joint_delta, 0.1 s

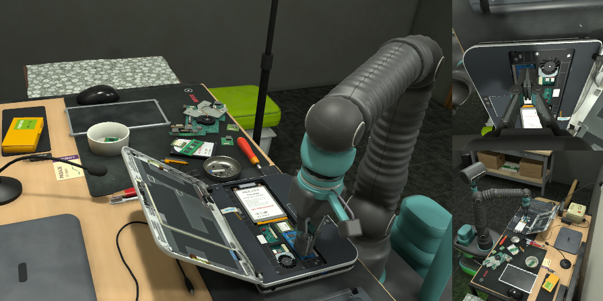R joints -30 -2 96 -1 86 -58, 418 206 41, 1 -2 -100, 100 -3 1, 0. Torso joints 136. Camera 805 661 575, -38 -76 -53, -91 40 8

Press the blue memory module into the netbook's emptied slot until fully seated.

R501499507500495499501
